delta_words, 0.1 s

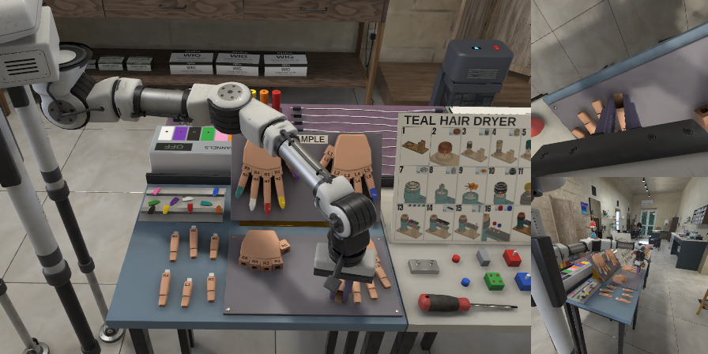R 164 783 576, 2 100 1, -98 2 19, 15. Base. Camera 1665, 1 64 77, 100 -2 0

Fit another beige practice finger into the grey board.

R right 2 down 1 away 5 tipaway 0 close 15
